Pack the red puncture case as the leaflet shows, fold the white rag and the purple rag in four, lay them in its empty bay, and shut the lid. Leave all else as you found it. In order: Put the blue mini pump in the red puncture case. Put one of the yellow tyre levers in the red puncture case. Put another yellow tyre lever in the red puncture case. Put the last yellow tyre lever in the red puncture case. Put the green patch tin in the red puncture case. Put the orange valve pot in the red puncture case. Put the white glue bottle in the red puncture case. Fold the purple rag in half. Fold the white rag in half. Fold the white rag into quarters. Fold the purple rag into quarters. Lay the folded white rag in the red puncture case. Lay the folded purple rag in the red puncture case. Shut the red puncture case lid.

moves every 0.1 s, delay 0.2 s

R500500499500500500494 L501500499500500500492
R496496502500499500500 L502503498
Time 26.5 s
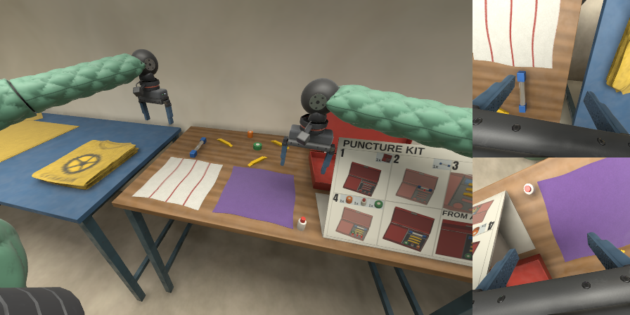C534 R552590363500600500406500535110e659550299 L419579429500600500406500535110e340544333

R489488506500498500482 L504509498500500500478
R479479511500496500500 L506516498
R471473516500494500479 L509521497500500500486
R475467521501492500500 L510523497
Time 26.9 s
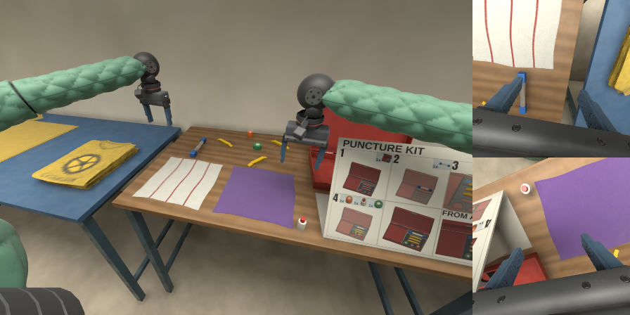C534 R549586365500600500406500533092e657549302 L420582429500600500406500535088e340544334

R489464523501490500487 L510523497501500500489
R510472520500489500500 L510522497
R531486513500491500495e512496489 L510520497500500500493
R538497507500494501500 L509518497
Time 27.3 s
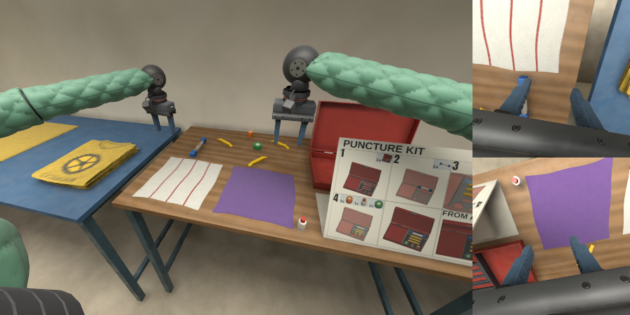C534 R541572375500600500402500520058e647542311 L425592429500600500406500535063e341546335

R532499504501496500500 L507514497
R518500501 L503508498
R507500500500499500500 L501503499
hold
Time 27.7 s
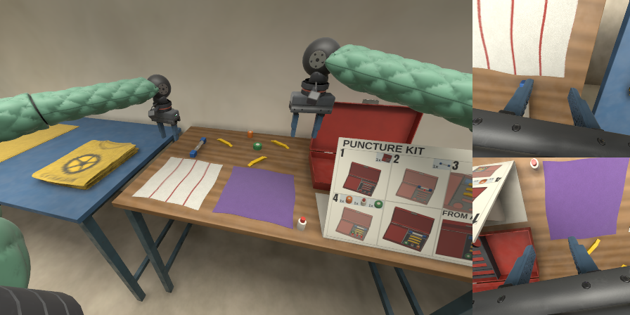C534 R554570379500600500401500511053e652541305 L427600428500600500406500535056e341548336

hold
hold
hold
R501500498
